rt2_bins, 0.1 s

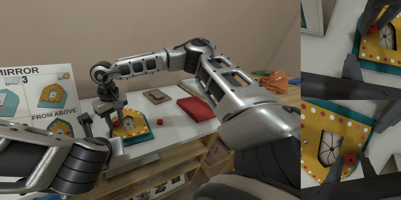R 441 -120 44, 0 0 -100, -25 97 0, 38. L 371 -62 23, 64 -21 -74, -31 -95 0, 0. Base. Head -37 32. Camera 112 -53 342, 68 -51 -53, -60 -80 0

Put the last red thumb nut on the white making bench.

0 128 128 128 128 128 82 166 128 128 128 128 128 128 255 128 128 128 128 128
